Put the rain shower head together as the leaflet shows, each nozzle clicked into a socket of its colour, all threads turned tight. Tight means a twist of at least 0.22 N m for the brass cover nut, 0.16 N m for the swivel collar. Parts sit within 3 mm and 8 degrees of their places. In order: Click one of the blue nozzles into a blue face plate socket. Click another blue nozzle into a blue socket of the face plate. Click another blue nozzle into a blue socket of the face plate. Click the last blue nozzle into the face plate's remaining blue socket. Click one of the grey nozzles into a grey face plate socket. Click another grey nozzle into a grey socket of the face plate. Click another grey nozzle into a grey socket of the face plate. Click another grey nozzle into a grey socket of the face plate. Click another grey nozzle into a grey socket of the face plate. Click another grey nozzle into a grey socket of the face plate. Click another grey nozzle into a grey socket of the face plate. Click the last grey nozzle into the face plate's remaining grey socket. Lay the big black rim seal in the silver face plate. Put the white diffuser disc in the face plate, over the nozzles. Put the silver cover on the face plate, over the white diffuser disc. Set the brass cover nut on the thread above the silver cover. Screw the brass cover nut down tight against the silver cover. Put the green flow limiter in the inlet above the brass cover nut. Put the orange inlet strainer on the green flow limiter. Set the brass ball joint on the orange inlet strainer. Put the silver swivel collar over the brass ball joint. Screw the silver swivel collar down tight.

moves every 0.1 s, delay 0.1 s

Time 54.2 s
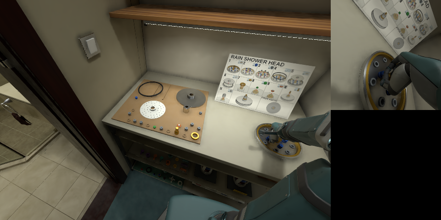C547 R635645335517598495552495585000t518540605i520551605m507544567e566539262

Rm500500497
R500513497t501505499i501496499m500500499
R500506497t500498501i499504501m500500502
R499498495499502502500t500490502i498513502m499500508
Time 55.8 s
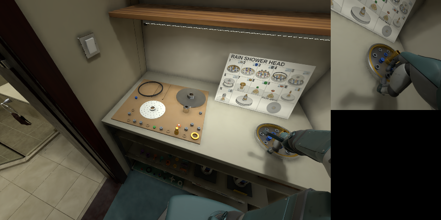C547 R624640320496600506579500561013t518527606i517567608m506543575e553536247

hold
hold
hold
hold
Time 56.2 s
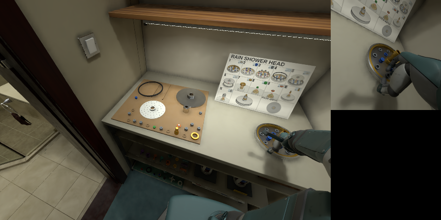C547 R624640320496600506579500561013t518527606i517567608m506543575e553536247

hold
hold
hold
R500507500
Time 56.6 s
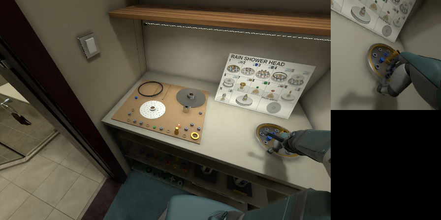C547 R624640320496600506579500561013t518527606i517567608m506543575e553536247

R501514500
R501516500
R500514500
R500508500
